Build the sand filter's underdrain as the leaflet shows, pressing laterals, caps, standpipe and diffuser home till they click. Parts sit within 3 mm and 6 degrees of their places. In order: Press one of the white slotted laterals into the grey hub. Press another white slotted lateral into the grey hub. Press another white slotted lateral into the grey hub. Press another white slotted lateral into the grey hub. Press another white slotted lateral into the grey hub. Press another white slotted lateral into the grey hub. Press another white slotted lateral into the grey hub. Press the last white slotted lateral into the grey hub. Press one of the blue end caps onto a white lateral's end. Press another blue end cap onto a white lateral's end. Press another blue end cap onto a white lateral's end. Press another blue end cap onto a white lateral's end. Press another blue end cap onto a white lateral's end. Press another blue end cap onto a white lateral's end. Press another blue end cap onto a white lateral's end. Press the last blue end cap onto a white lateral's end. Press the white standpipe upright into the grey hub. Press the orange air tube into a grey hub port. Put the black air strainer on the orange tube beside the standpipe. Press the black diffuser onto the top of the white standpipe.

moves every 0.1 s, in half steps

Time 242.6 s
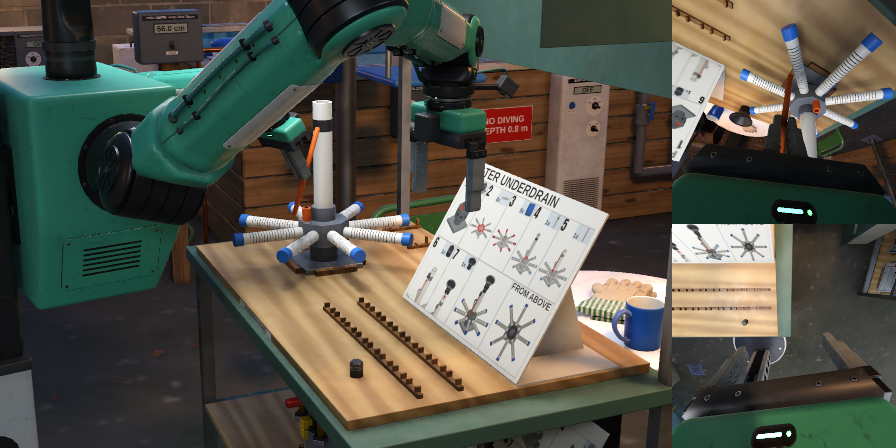C516 R538583584499600500552500415110e502508501 L484607734545585527441505581009e378572762

L493488607528542463500
L495490584523534469500
L496494557514522477500
L497496535507514486500
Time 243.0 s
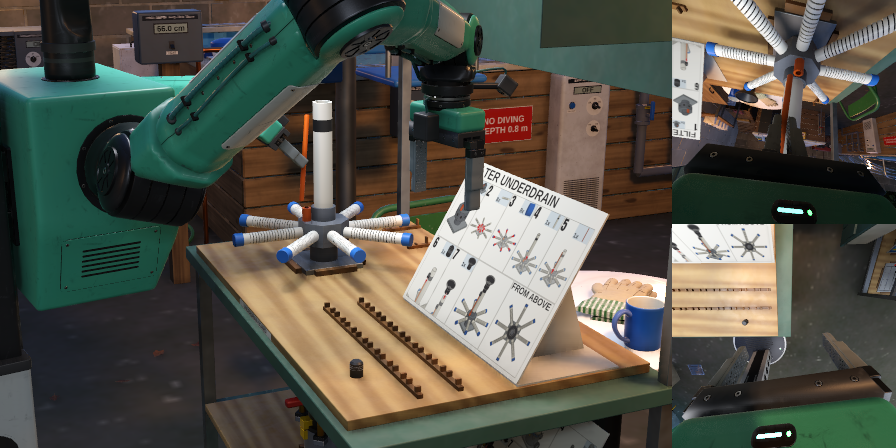C516 R538583585499600500552500415110e502508501 L483605753569568526464501593009e355573759

L498496518505508492500
L498496508501504494500
L497500502
L497502499
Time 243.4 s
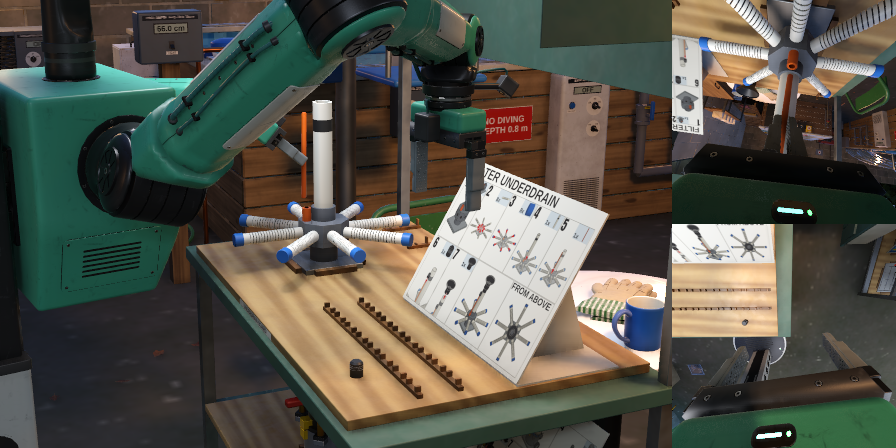C516 R538583585499600500552500415110e502508501 L483605756573564524468500595009e351572759

L498502497
L499502498
L499500498
hold
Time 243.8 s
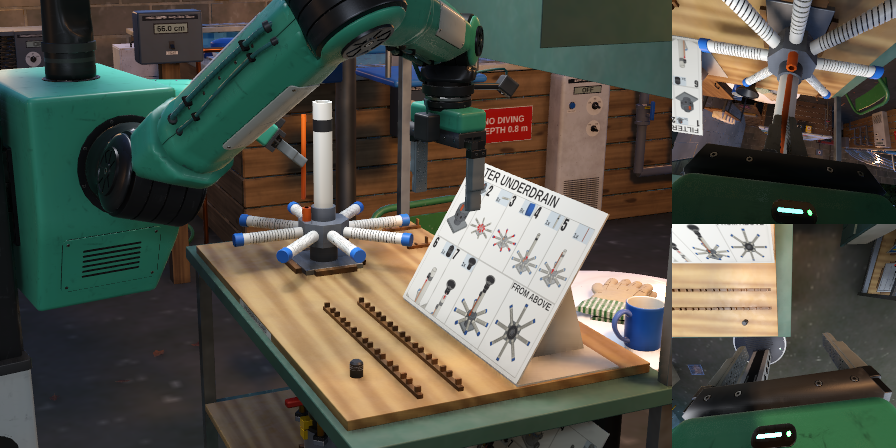C516 R538583585499600500552500415110e502508501 L483606756573564524468500595009e351573759

hold
L501502497502500499500
L502508499
L503510501502500499500
L503510501502500499500
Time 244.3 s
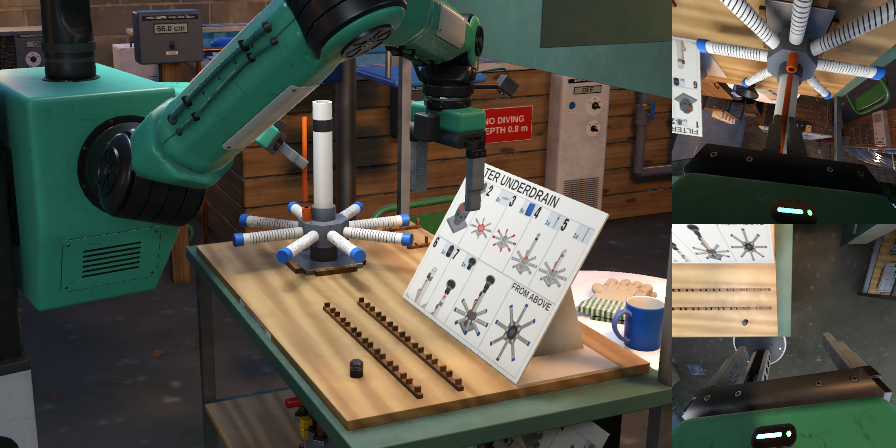C516 R538583584499600500552500415110e502508501 L483607756573564525468500595009e351573759

L501506502
L500502500501500497500
L499502498
L499504498
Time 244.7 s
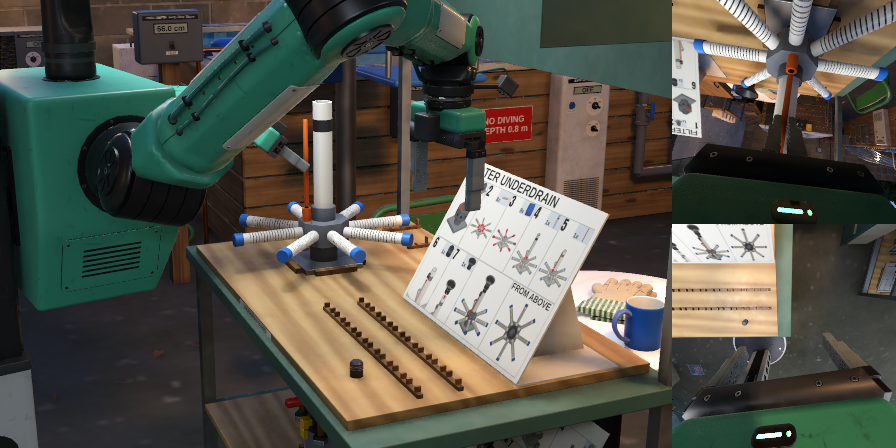C516 R538583585499600500552500415110e502508501 L484608756574563525468500595009e351574759

hold
L499500498
L497500499
hold
